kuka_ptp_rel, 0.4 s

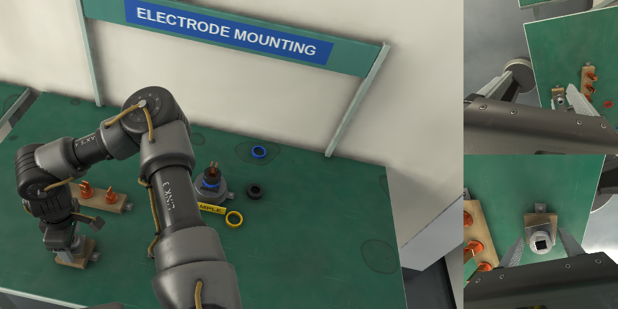R joints 95 2 -114 104 -65 0 111, 439 -29 61, 0 0 -100, -98 18 0, 70. L joints 125 29 -116 118 -69 23 -138, 464 209 261, 0 0 -100, 71 -71 0, 110. Torso joints 755. Camera -1 -209 903, 60 -25 -76, -23 -96 14

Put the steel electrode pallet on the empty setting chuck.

R: PTP_REL {A1 -0.84, A2 -0.22, A3 -0.43, A4 -0.65, A5 0.26, A6 -0.60, A7 -0.41}
